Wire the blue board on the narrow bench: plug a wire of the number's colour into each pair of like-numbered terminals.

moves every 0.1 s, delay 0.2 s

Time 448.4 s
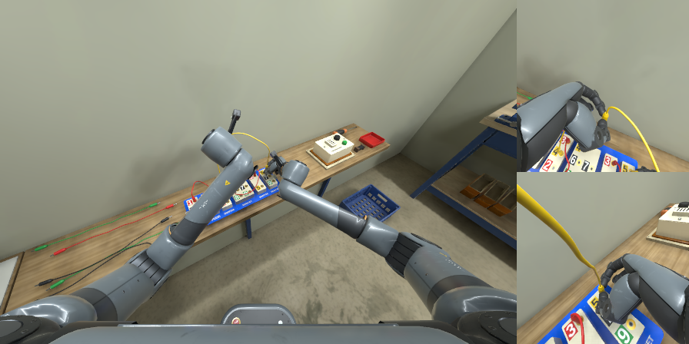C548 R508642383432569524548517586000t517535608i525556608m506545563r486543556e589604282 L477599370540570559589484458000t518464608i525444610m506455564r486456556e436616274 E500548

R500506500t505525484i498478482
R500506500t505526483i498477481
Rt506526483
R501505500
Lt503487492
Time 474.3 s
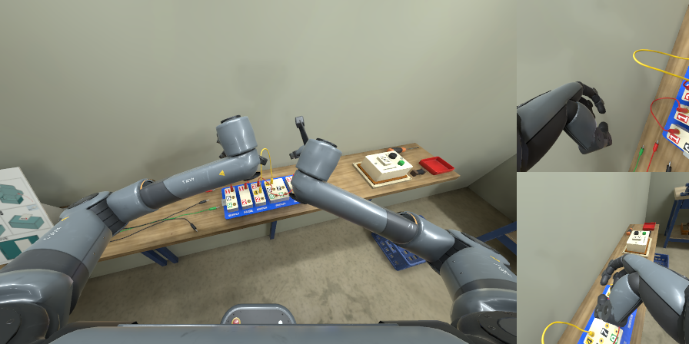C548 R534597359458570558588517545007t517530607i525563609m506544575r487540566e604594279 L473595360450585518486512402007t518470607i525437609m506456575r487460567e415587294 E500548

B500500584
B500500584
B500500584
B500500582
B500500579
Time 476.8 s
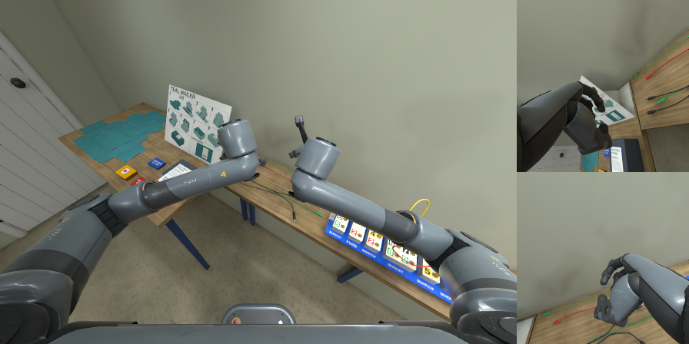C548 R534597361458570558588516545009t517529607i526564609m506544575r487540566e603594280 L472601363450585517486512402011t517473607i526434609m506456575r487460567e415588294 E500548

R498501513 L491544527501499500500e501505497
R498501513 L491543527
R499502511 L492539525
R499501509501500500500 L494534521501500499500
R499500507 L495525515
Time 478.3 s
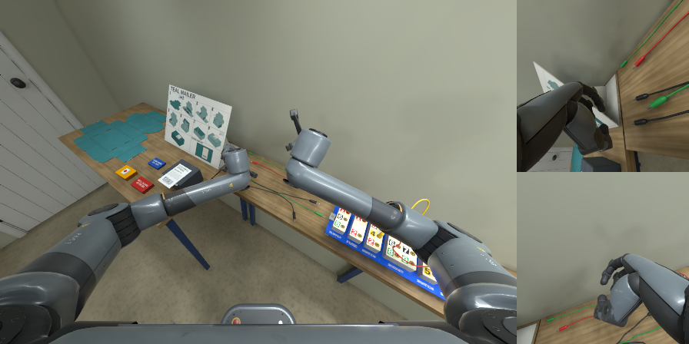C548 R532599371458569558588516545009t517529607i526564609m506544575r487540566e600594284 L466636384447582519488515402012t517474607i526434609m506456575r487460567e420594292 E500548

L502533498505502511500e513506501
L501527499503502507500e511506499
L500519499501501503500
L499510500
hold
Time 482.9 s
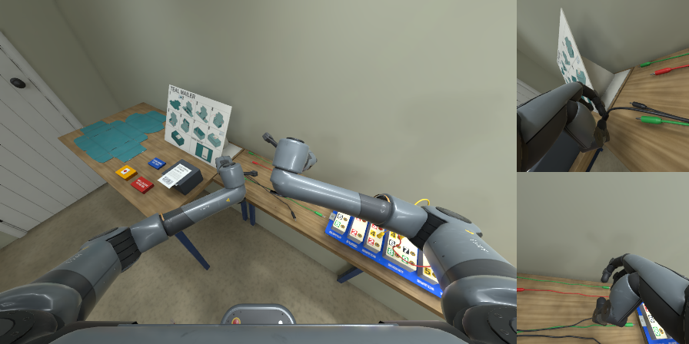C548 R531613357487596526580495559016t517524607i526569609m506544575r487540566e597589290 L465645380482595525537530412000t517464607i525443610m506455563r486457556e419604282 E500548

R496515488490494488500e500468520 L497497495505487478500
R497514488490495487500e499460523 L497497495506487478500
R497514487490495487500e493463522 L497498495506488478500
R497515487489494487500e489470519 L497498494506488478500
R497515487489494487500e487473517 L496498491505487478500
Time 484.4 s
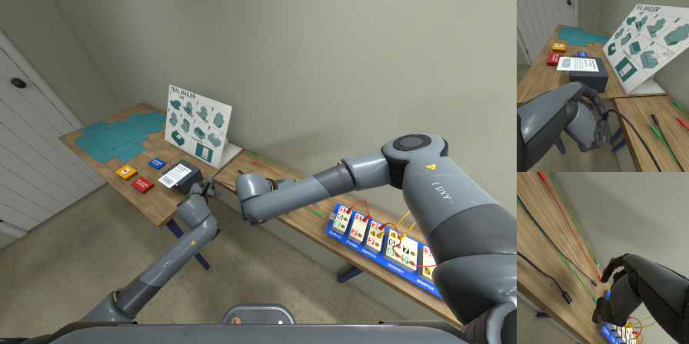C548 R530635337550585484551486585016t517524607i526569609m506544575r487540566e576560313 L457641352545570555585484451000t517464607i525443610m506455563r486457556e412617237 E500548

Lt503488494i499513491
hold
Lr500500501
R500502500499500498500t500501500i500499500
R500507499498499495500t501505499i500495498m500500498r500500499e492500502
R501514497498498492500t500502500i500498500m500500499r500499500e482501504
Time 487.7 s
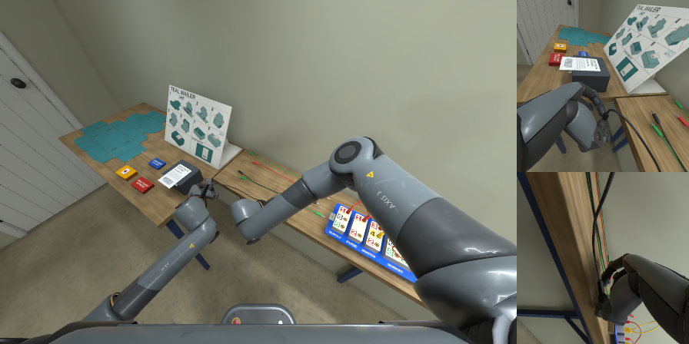C548 R531656335571568482541480589003t517532607i525560609m506544575r487540567e552564314 L456641351545570555585484451000t517464607i525443610m506455563r486456556e411617235 E500548

Rt500499500i500499500
Rt501502498i500496498m500500499r500500499
Rt501505497i499493496m500500497r500500497
Rt501508496i499491495
Ri499493497m500500497r500500497
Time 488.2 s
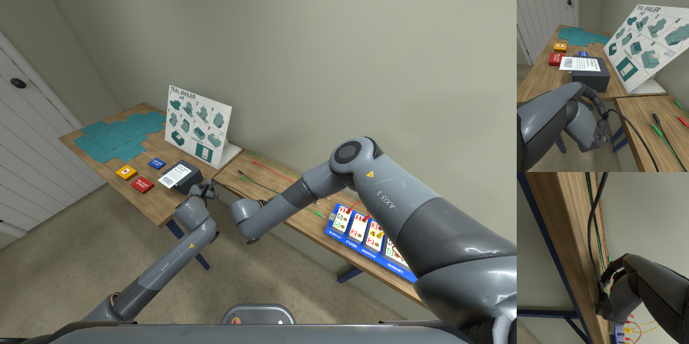C548 R531655335571568482541480589000t517534607i525558609m506544575r487540567e553564314 L456641351545570555585484451000t517464607i525443610m506455563r486456556e411617235 E500548

R500502498i499492497m500500497r500500497
Rt502508497m500500497r500500497
Rm500500497r500500497
Rm500500497r500500497
hold
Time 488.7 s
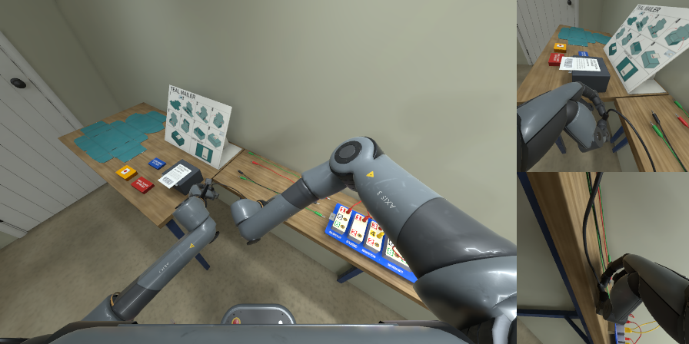C548 R531656335571568482541480589000t517535607i525557608m506544570r487540562e553564314 L456641351545570555585484451000t517464607i525443610m506455563r486456556e411617235 E500548

Rt503515492i499486492m500500497r500501498e494497501
R500503498t505523486i498479486m500501498e487488501
Rt505525484i498478484m500501498r500501499e480483501
Rt506525484i498477484r500501499e475479499
R500499499i498477483m500500499r500501499e480481499 Lt504489495m500500501e501501499
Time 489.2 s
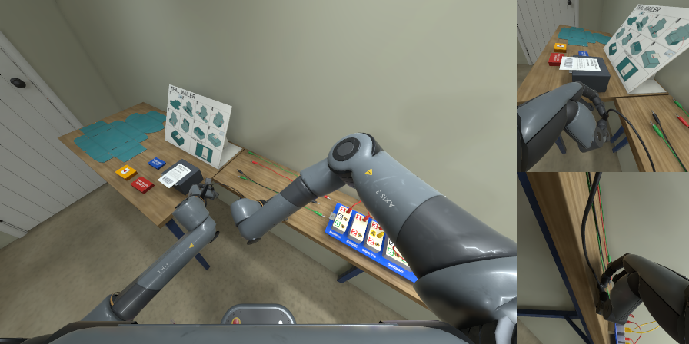C548 R531655335571569482541480589000t516536607i525557608m506544565r487541558e550561315 L456641351545570555585484451000t517464607i525443610m506455563r486456556e411617235 E500548

R501491499r500501499e492482500
R504481500501501502500t508525483i498477482m500500499
R507473501504502506500t508522485i499479484r500501499 L501499500
R511472501507503510500t507518489i499482488m500501498r500501498 L504498499
R514475502508504511500t506514492i499486491 L510494499500501500500
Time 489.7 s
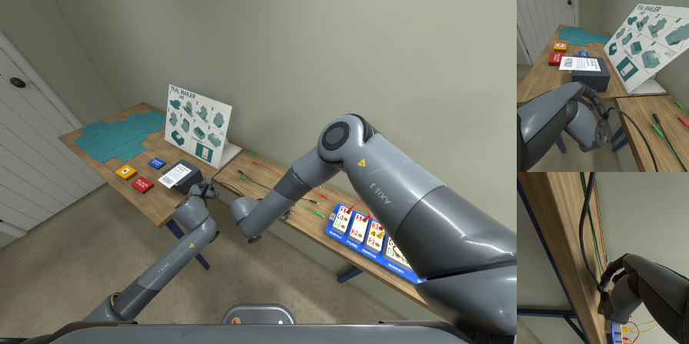C548 R532651335570569482542481589000t514536608i525556609m506545564r486543557e544550314 L456641351545570555585484451000t519465608i525444609m506455563r486456556e412617235 E500548

R516479502508505512500t506516491i499485490e535476498 L517490499
R516481502508505512500t507519488i499483487r500500501e536480496 L523486499500502500500
R516481502509505512500t506515491i499485490 L527484499
R515481502509505512500t505512493i499488492 L529484498499503499500
R516481502509505512500m500500501 L528484498e511503515
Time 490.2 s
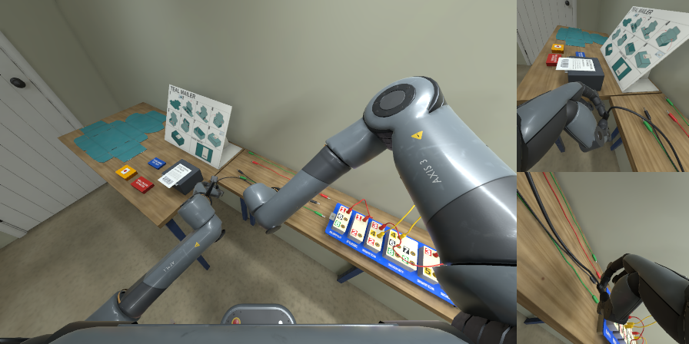C548 R539639336553584488552479582000t515536608i525556609m506546562r486543555e561536315 L463637351546570555585484449000t519465608i525444609m506455564r486456556e414618238 E500548

R516482501508504512500 L527483498500503500500
R516482501508504512500e540492484 L527483498500503500500
R515482501508505512500e546499481 L528483499t501488494
R516482502509505512500e546503478 L529483499500502499500
R517482502509505512500t505513493e545504474 L528484498500503499500
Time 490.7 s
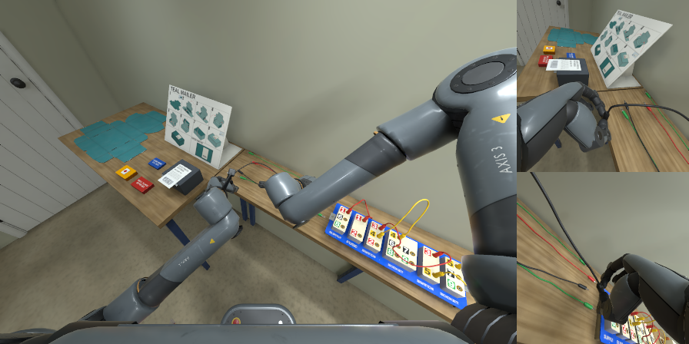C548 R546630338531595499564480574000t516536608i525556609m506546563r486544556e581527308 L478628350549570552582483445000t519465608i525444609m506455564r486456556e421621245 E500548

R516483501509504512500e544506471 L527484498500503500500
R515482501509504512500e542507468 L527483498499503500500
R513485500508504510500e532506472 L524486499
R509490500505503507500e520504480 L516491499500501500500
R505494501503502505500e514503486 L509494499
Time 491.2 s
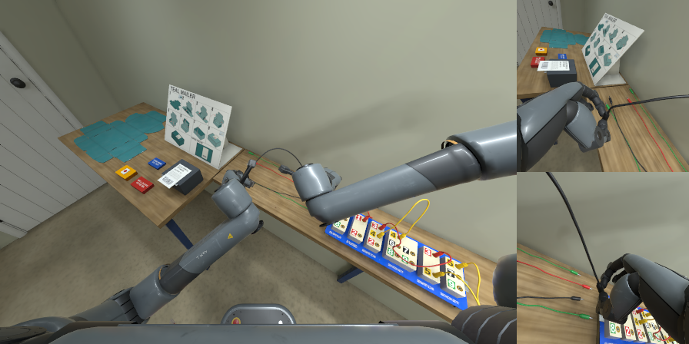C548 R553620339509599513574485565000t517535608i525556609m506546563r486544556e605529294 L493619349552570550579482442000t518465608i525444609m506455564r486456556e430622255 E500548

R502495501502501504500e511505489 L507495500500501499500
R495498499502499504500e515524490 L507495500
R495498499502499505500e520543485 L508495499500501500500
R507496501503502503500t504515491i499487492e523550478 L509495499
R512493502503502502500t505517490i499485490r500499500e519551473 L509495500e503500503
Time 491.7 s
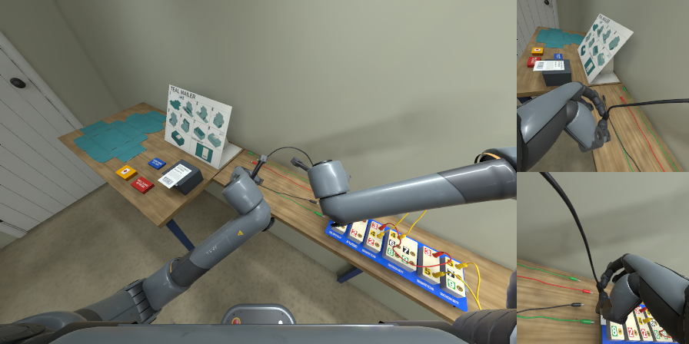C548 R555616340498598519577489563000t517535608i525556609m506546563r486544556e614535286 L499616349553569549578482441000t518465608i525444609m506455564r486456556e435622259 E500548

R508493501504502504500t505520488i499483488e514554473 L510494499500501500500e507499506
R508493500504503505500t505522486i498481486e510553471 L510494499
R509493500504503505500t506524484i499479484e506543473 L510493499500501500500
R509493500504502504500t507526482i499477482e503533476 L511493500e504497510
R507491500505502506500t507525483i498478483e499539474 L515491499500501500500e501492518
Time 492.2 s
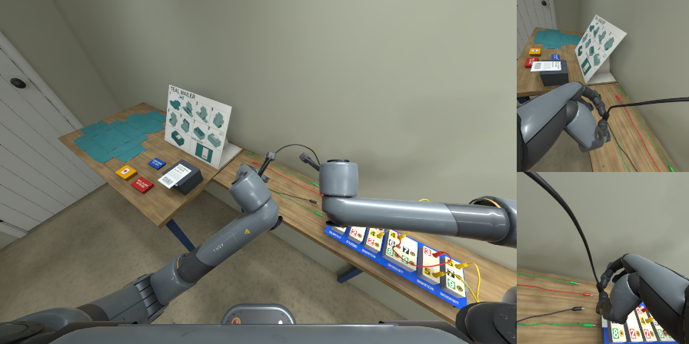C548 R558613340492597524580492559000t517535608i525556609m506546563r486543556e623562273 L504612348553570548578482439000t518465608i525444609m506455564r486456556e438621262 E500548

R509487501507503510500t506521487i498481487m500500499r500501499e492556465 L521487499500502499500e501487528
R513485501509505512500t506518489i499484489e482567459 L525484499500502499500e506486530
R516485501509505512500t507521487i499482487e470569460 L527483498499502500500e509485530
R517485501509505512500t507523484i499480484m500499501r500500501e459565466 L528483498499503500500e513484527
R516486501509505512500t507525482i498478482e450559472 L527484499500503500500e518488520
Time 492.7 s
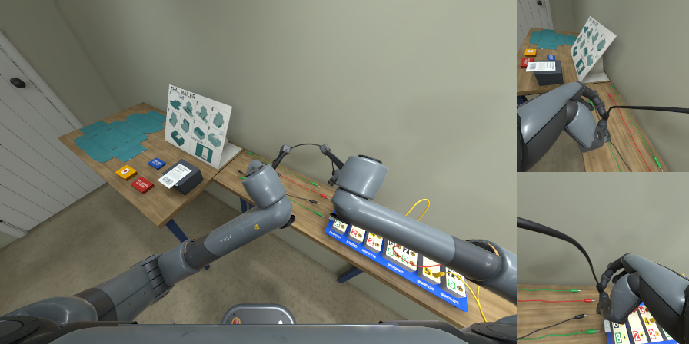C548 R563607341479591535584499554000t516535608i525556609m506546562r486543555e620587256 L514607348555569547576481438000t518465608i525444609m506455564r486456556e440617273 E500548

R514488502509505512500t507526481i498477481e445550479 L528486499500503500500e522491514
R513490502509505512500e442541484 L529487498500503499500e524491511
R512493501509505511500t508526481e447530488 L527490498e522492509
R510496501507504509500e458520492 L523493498500502499500
R506498501505503506500t508524483i498478483e473511496 L515496499
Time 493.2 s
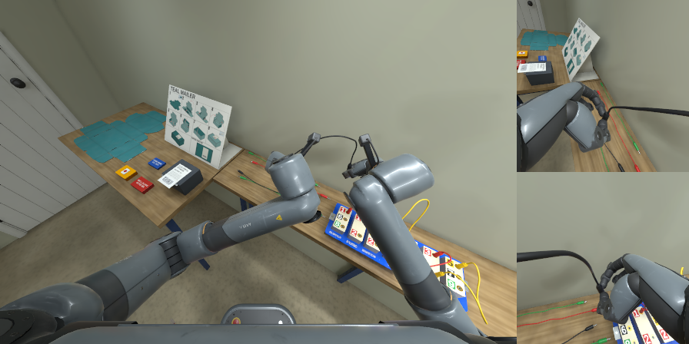C548 R571599343463578550587511547000t515536608i525556609m506545563r486543556e594617242 L529599347558569543573481434000t518465608i525444609m506455564r486456556e450610283 E500548

R502499501t508521486i499481486m500501499r500500499 L507498499500501500500
Rt507517489i499485489m500501498r500500498
Rt506513492i499488492m500501499r500500499
hold
Rm500500501r500500501
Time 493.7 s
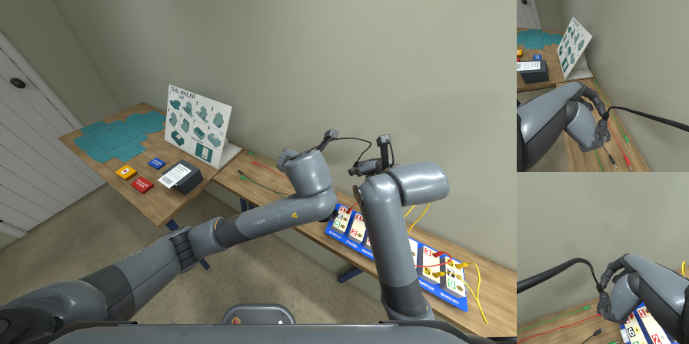C548 R574598343458570558588516544000t516536608i525556609m506546562r486543555e582622239 L536597347559569542571481433000t518465608i525444609m506455564r486456556e455608285 E500548

hold
hold
B500500493
B500500478
R501499499 B500500458
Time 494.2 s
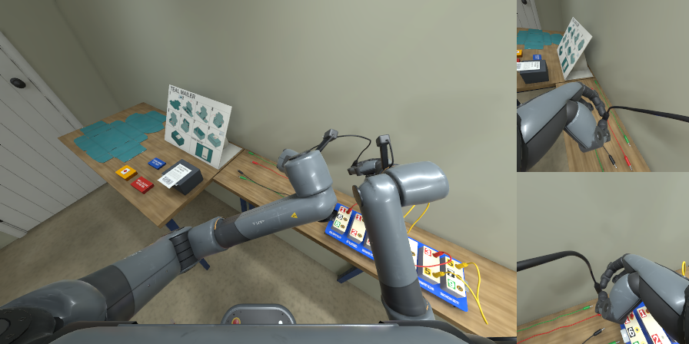C548 R574598343458570558588516544000t518535608i525556609m506546562r486543556e582622239 L536597347559569542571481432000t518465608i525444609m506455564r486456556e455608285 E500548

B500500443
R503500499 L503500499 B500500435
B500500435
R500500499 B500500440
B500500452
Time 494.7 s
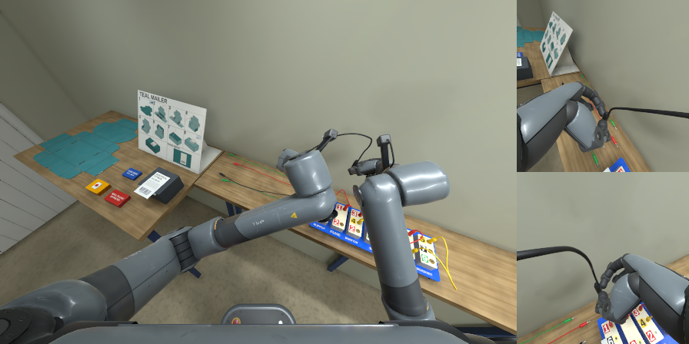C548 R574597343458570558588516544000t518535608i525556609m506546563r486543556e582622239 L536597347559569542571481432000t518465608i525444609m506455564r486456556e455608285 E500548

B500500467
R498500501 B500500485
L498500501
hold
hold
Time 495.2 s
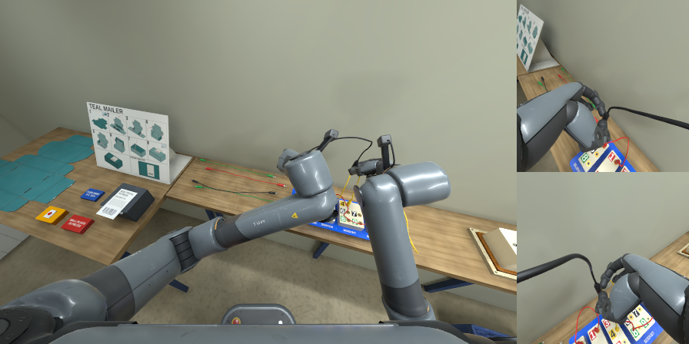C548 R574598343458570558588516544000t518535608i525556609m506546563r486543556e582622239 L536597347558569542571481433000t518465608i525444609m506455564r486456556e455608285 E500548

hold
hold
R500500500
hold
hold
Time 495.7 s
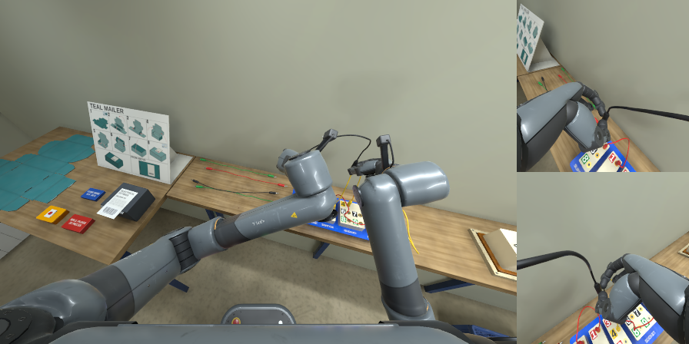C548 R574598343458570558588516544000t518535608i525556609m506546563r486543556e582622239 L536597347559569542571481432000t518465608i525444609m506455564r486456556e455608285 E500548

hold
L501507498
L502515497
R500500500 L503525496
R500500501 L504533494
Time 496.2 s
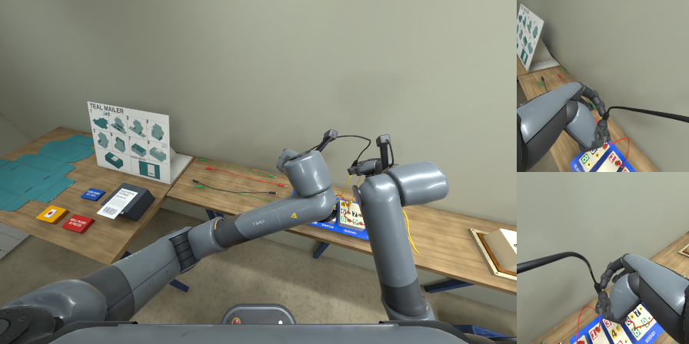C548 R574598343458570558588516544000t518535608i525556609m506546563r486543556e582622239 L536598347559569542571481433000t518465608i525444609m506455564r486456556e455609285 E500548

R501500501 L506541493e491509489
R502500501 L506544492e490508489
R505501505 L505542493e492508489
R508502509501501500500 L505537494500501500500e495507490
R509502510t502513493i499489493m500499501 L504536497e496505492
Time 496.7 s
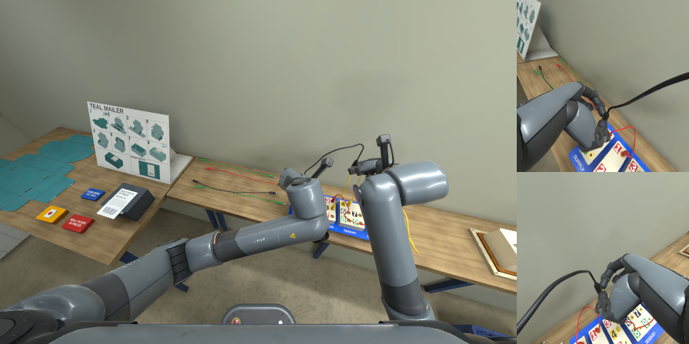C548 R575598344458570558588516544000t518535608i525556609m506546563r486543556e582622239 L539616344559569542571481433000t518465608i525444609m506455564r486456556e451613279 E500548

R507502508 L504535499e497504493
L503528500e499503496
L501518500e500502498
R500500499 L500509500
hold
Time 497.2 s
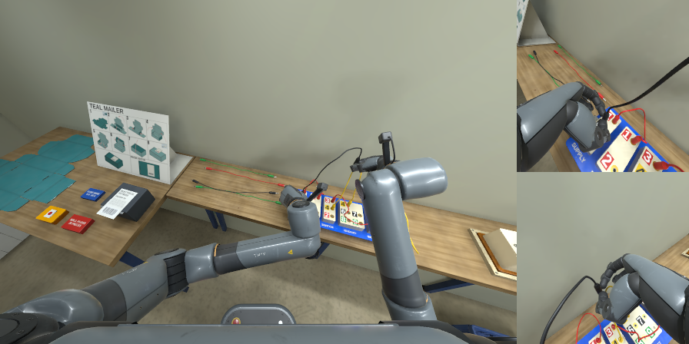C548 R578599348459570559588516544000t517535608i525556609m506545563r486543556e583622241 L541635342559569542571481432000t518465608i525444609m506455564r486456556e449616275 E500548

R500500500
L500500500
R500500500500500501500
hold
L500495500t501488494i499512492
L500487500
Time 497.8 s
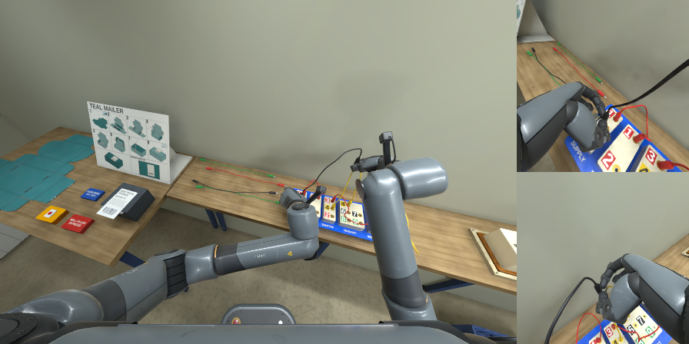C548 R578599348458569559588516544000t517536608i525556609m506545563r486543556e583622241 L541637342559569542571481432000t518465608i525444609m506455564r486456556e449616274 E500548

L500476500
R499500500 L500466500
R493500498499499498500 L494462501500499500500e502494508
R485501496497498495500 L485466502e495495508
R476501494496497493500 L473475504500498501500e486499503
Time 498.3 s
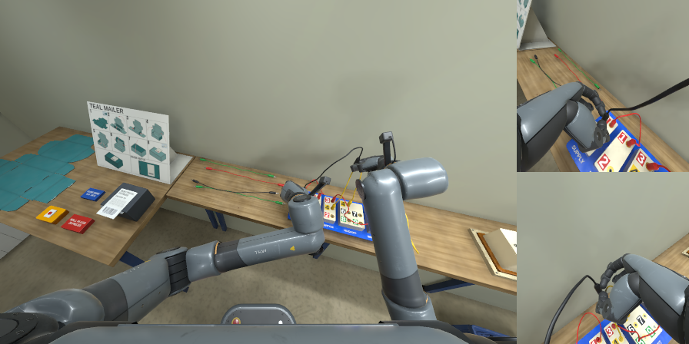C548 R578599348458569559588516544000t517536608i525556609m506545563r486543556e583622241 L541626342559569542571481432000t516465608i525444609m506455564r486456556e450615276 E500548

R470501493495496492500 L464486505e477502497
R469500493495496491500 L458493506501497500500e470502493
R472501494495496492500 L456497507501497500500e468502491
R475501494495496493500 L456498507500497501500e468502490
R477501494495497494500 L456498507500497501500e468500489
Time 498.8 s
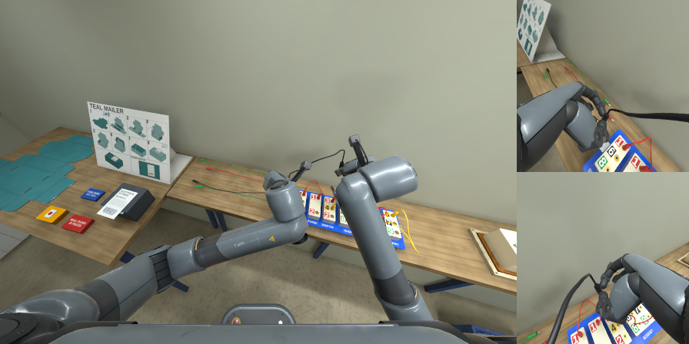C548 R565600344466579551587507548000t517536608i525556609m506545563r486543556e584621245 L524616345557569544573481435000t516465608i525444609m506455564r486456556e441615276 E500548

R476501495496497494500 L456497506501497501500e468499487
R476501495496496494500 L456498506e469498486
R476501494495496493500e486503514 L456498506500498500500e470497485
R476501494495497493500e476505512 L455498506500497500500e471495484
R474502494495497493500e474505511 L455498506501497501500e471494483
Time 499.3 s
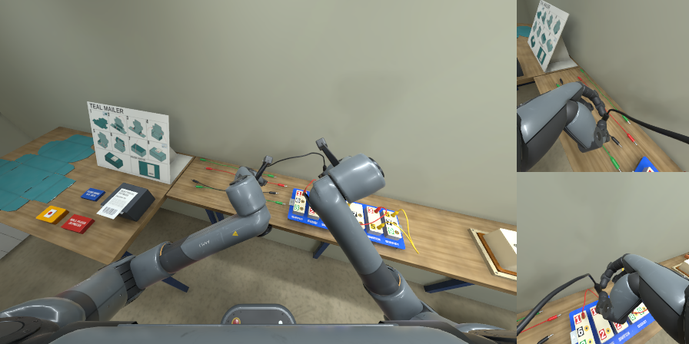C548 R552601340473586542585501553000t517536608i525556609m506545563r486543556e584620253 L500615348554570547576483438000t516465608i525444609m506455564r486456556e424615269 E500548

R472502494495496493500e474504511 L455498507501497501500e472493483
R469504494494495491500e460506506 L456500507500497501500e473492482
R465509493492493487500e447507499 L457502506e473490479
R463515494490492483500e450504496 L457507506501500500500e473489476
R466521497488491481500e465500498 L458513506501501500500e474488474
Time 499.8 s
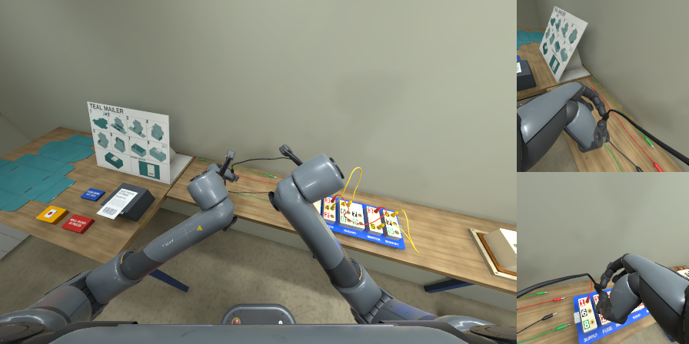C548 R537603336484594532580493560000t517536608i525556609m506545563r486543556e568623258 L476615351551570550579484441000t516465608i525444609m506455564r486456556e409611259 E500548

R472526500487490480500e479499501 L464516506500502500500
R479530502487490480500t504515491i499486491e489498503 L473515505500502500500
R483532504487490480500t504517489i499484489e494498505 L480513504500502500500
R484533504487490480500t505520487i499482487e495498506 L484511503500502500500
R483533504487490480500t506522486i499480485e495498508 L485510503
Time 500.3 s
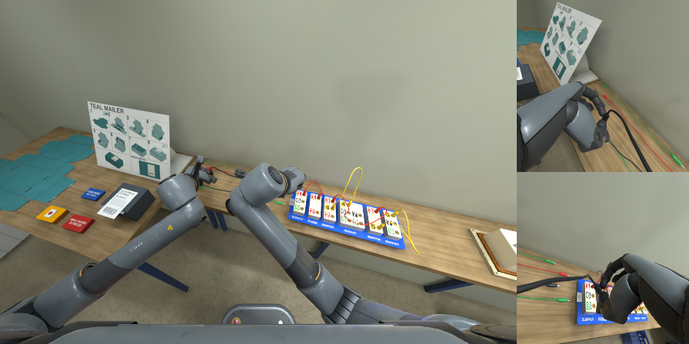C548 R524616335517598510563481575000t516536608i525556609m506545563r486543556e552624257 L458622354553570549577484439000t516465608i525444609m506455564r486456556e397605247 E500548

R482533503487490480500t505520488i499482486e494497509 L486510502500502500500
R482535503488490481500t505521487i499481485e495496510 L483514503
R487531502491492486500e498497509 L482516503500502500500
R494516501496496494500t507520487i499481485
R499504500499499499500t507517490i499484488 L497502500
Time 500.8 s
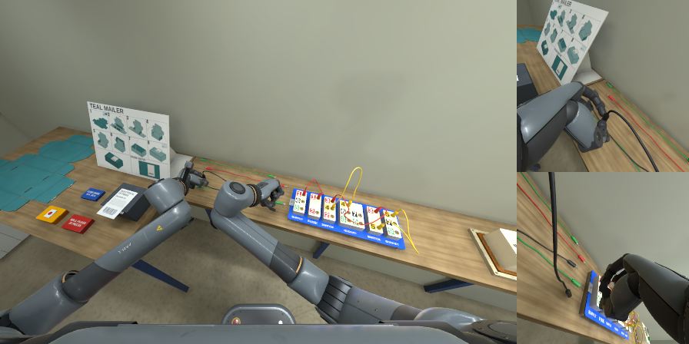C548 R515634336552586495540481589000t515545604i524548606m506545563r486543556e548622262 L449628355555570547575484436000t516465608i525444609m506455564r486456556e393602242 E500548

Rt503492507i500508507m500499503r500498503 Lt503487493i499513491
Ri501509507m500499506r500497506 Lt503488494i499512492
Rt503492505i501508505m500499508r500498507
R500500500500500500500t502494503m500500507r500499506
R500500500t502493502i500506502r500500504 L500500500
